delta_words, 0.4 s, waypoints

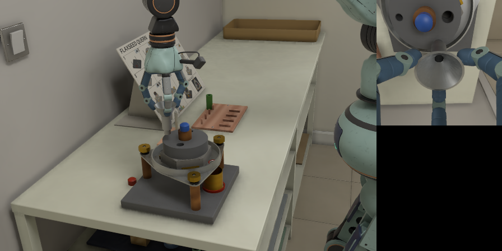R -74 396 995, -2 100 -1, -77 -2 -64, 46, tips 0 -31 146, 27 16 146, -27 15 146. Base. Camera 647, -2 41 91, 100 5 0

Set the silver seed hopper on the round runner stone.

R right 25 down 3 near 14 tipnear 1 close 15t500502499i498499500m503498500 B500500500
